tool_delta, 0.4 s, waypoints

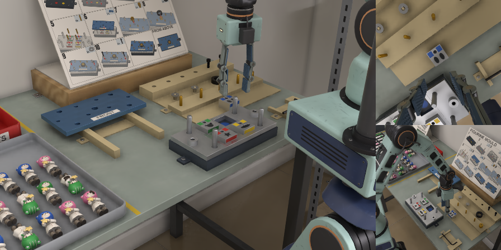R 131 545 1218, 0 100 0, 92 0 39, 52. Base. Camera 1436, 1 48 88, 100 -2 0

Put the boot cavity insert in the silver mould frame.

R538513522501501459500 B500500500
